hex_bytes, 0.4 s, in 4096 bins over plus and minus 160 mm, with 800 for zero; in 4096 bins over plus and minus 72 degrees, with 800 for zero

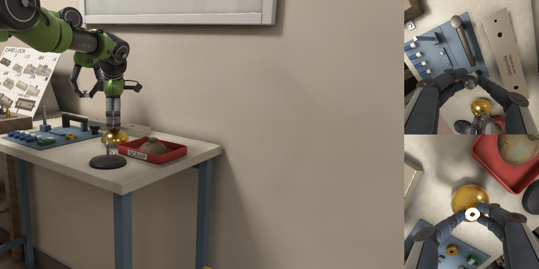R -257 252 1092, 1 100 -6, 18 -6 -98, 17, tips 0 -18 145, 12 17 147, -12 15 147. L -384 179 1234, -9 99 -5, 87 10 48, 16, tips 0 17 145, 12 -15 146, -12 -16 146. Base. Camera 1196, 1 24 97, 100 -4 0

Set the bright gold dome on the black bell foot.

7E4AA857B8047FB862FD380082C7F48007E37F18007E97FB800800800800800800FDA800800800800800800800800800800800800
